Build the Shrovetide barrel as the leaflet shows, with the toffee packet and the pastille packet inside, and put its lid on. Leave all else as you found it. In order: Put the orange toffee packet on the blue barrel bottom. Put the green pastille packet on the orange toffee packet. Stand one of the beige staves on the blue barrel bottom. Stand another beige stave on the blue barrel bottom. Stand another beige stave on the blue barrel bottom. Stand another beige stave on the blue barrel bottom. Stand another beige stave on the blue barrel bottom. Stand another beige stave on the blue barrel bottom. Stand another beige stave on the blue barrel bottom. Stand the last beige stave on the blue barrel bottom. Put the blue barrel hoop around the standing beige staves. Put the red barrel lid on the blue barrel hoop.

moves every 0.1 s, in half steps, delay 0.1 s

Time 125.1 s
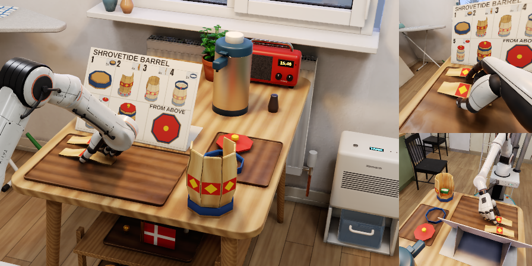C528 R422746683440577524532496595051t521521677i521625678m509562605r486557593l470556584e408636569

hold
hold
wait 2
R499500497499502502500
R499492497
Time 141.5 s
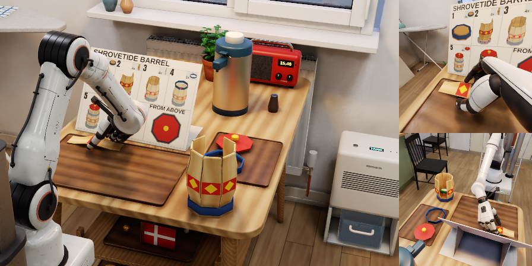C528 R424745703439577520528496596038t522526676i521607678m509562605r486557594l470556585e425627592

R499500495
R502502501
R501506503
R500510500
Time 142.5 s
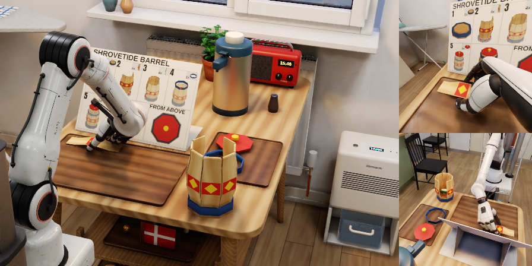C528 R424747703439577520527497596035t522527677i521605678m509562605r486557594l470556585e426628593

Rt499500500i500501500
Rt499505499i500496499m500500499r500500498l500500499
Rt500511499i501490499m500499495r500500496l500500496
Rt500514498i501487498r500500496l501500496
Rm500500495r500500496l501501496
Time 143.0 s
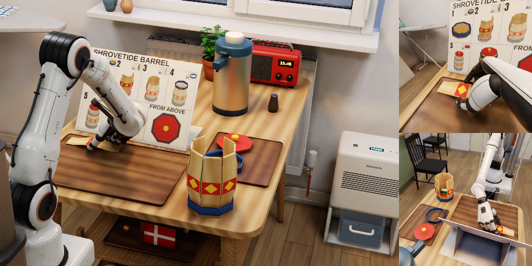C528 R424747703439577520528497596031t523530677i522603678m509562601r486557591l470556582e426628593

Rt499514498i501486498m500500495r500500496l501501496
Rr500500496
Rm500500496r500501496l500501497
Rt500514497m500500496r500501496l500501497
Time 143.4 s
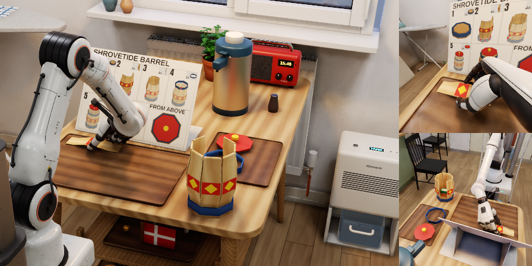C528 R424747703439577520528497596031t522530677i521602678m509562596r486557586l470557578e426628593

hold
R501486498m500500496r499501496l500501497
R504462498
R522442490496500500500m500501497r499501497l500501497
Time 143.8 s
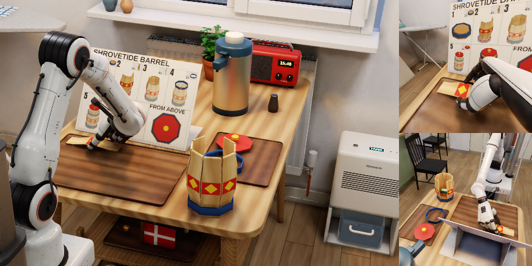C528 R425744703439577520528497596031t522530676i521603678m509562591r486558582l469559574e425627591

R553436478487500499500
R576440471479500497500m500502498r500502498
R587448464474502493500
R589456460471504490500
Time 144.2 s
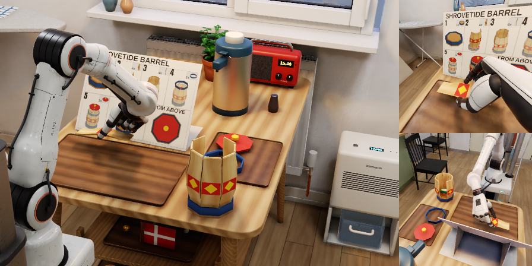C528 R439731697441580511529509595031t522530676i521603678m509564589r486560580l469559572e425623583

R591462457468506488500
R591464457463508484500
R592466455460510481500
R592468455458512477500
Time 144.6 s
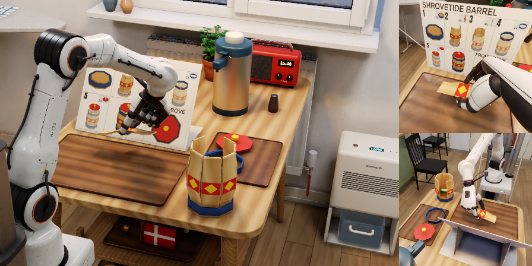C528 R459724687450586493538529588032t522531676i521603678m509564588r486560579l469559572e427623581

R592470453455516473500
R589474453455520470500
R588474455454522468500
R585476456453522465500
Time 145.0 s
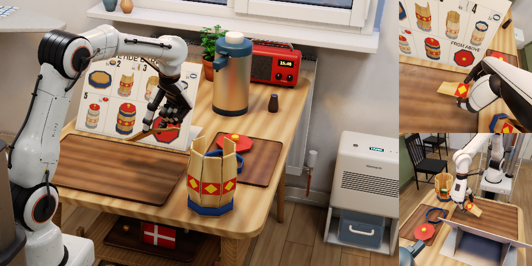C528 R480719676464589472558544568032t522531676i521603678m509564588r486560579l469559572e429625584

R580478457456524464500
R575482457457526463500
R571484456460526462500
R569486460458526461500
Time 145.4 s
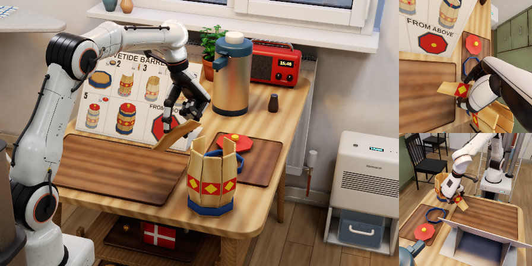C528 R497715665479585452581542540032t522531676i521603678m509564588r486560579l469559572e431629592

R567490459461526460500
R563496458461526460500
R561498457462528458500
R557504460464526459500
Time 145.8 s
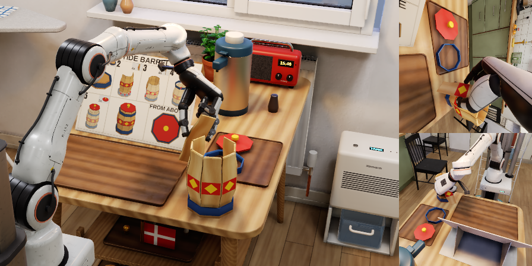C528 R512713655490575435597523512032t522531676i521603678m509564588r486560579l469559572e435637602

R553508459467524462500
R539512458475518468500
R521516454484510481500
R507514462
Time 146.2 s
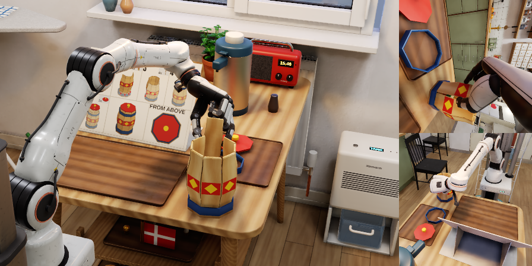C528 R521715646495565424600502495032t522531676i521603678m509564588r486560579l469559572e438643607

R500508481
R498502496
hold
R499498497498500499500
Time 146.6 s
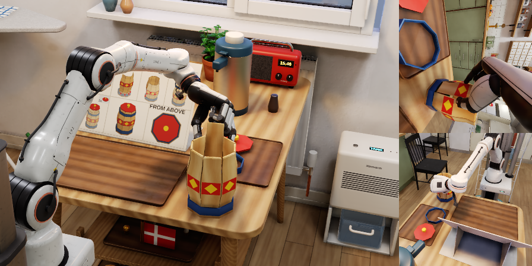C528 R521716644496564423600501495032t522531676i521603678m509564588r486560579l469559572e438642606

R499498497
hold
R498500499498498499500
R499502497497496498500
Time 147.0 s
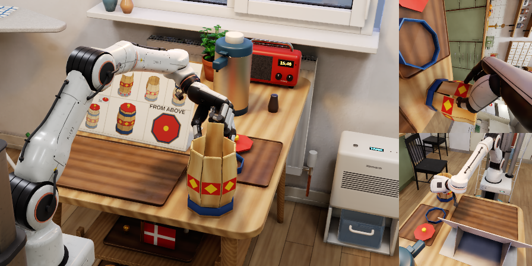C528 R521716644496563423600500496032t522531676i521603678m509564588r486560579l469559572e438642606

R499504495495496497500
R499504490
R497504489
R499504490
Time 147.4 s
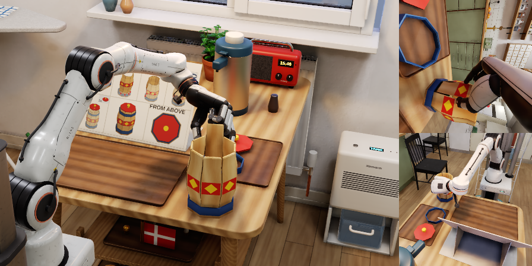C528 R521717642499561421600499497032t522531676i521603678m509564588r486560579l469559572e438641606

R499506495
R498506496
R499506497
R499504497
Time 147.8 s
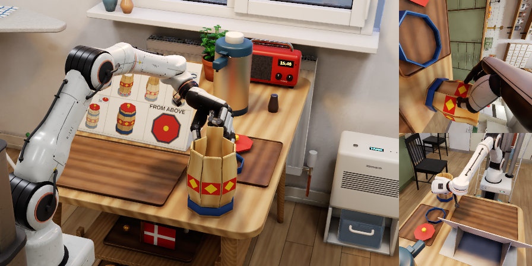C528 R521719641499561421600499497032t522531676i521603678m509564588r486560579l469559572e438641606

R499504497
R498504499
R498504499
R498504499
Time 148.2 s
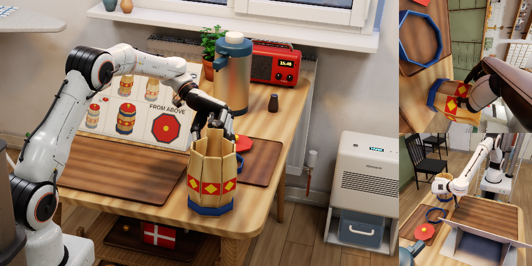C528 R521720641499561421600499497032t522531676i521603678m509564588r486560579l469559572e438642606

R499504497
R499504497
R501504498
R500504500
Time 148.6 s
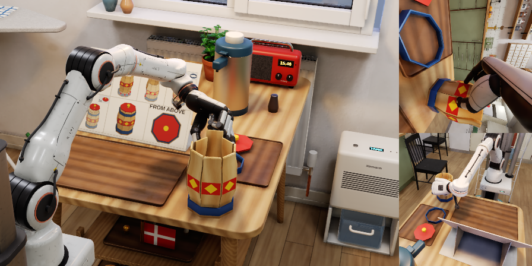C528 R521721641499561421600499497032t522531676i521603678m509564588r486560579l469559572e438642606

R498504499
R499506497
R499508497t499513498i502486497r499501500
R499508497
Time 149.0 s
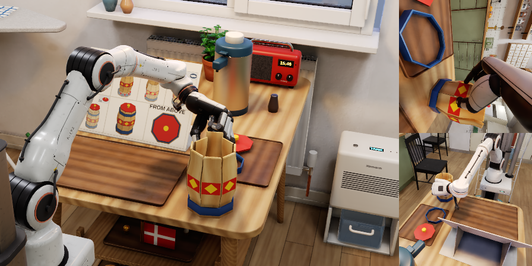C528 R521723641498561421600499497032t522530676i521603678m509564588r486560579l469559572e438643607

R498506499
hold
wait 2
R501502498t500507499i501493499
R501504498t500501500i500499500
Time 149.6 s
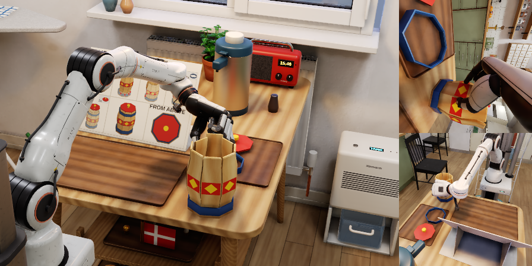C528 R521724641499561421600499497032t521530677i521602678m509564588r485560580l469559572e439643607

R498504499t500499500i500501500
R498502503t500498500i500502500
R501494522t500498500i500502500
R504486540504500500500t500497500i500502500
